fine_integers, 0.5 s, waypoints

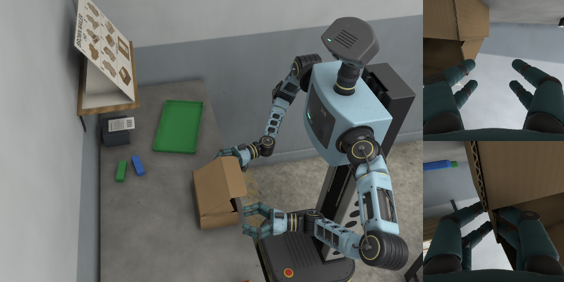R 456 -72 108, 97 24 0, -24 96 12, 0, tips 19 -14 130, 19 2 128, -19 7 129, -19 -8 130. L 413 206 119, 95 -30 -8, 30 95 -4, 51, tips 19 34 131, 19 -34 131, -19 -34 131, -19 34 131. Base. Camera 665 891 1249, -13 -69 -72, -98 20 -1
45584,-7165,10830,-975,15750,2843,0,1869,-1396,12978,1857,192,12836,-1857,726,12906,-1857,-767,13041,41274,20596,11909,2252,16376,-2649,5149,1881,3395,13091,1857,-3374,13062,-1857,-3382,13109,-1857,3411,13072,0,0,0

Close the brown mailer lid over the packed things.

45594,-7079,10650,-1090,15788,2785,55,1869,-1089,12876,1857,-915,12227,-1857,-275,12395,-1857,924,12162,47715,23055,14245,2386,21454,1644,5139,1880,3363,13060,1857,-3410,13065,-1857,-3428,13105,-1857,3371,13069,12,-1,1
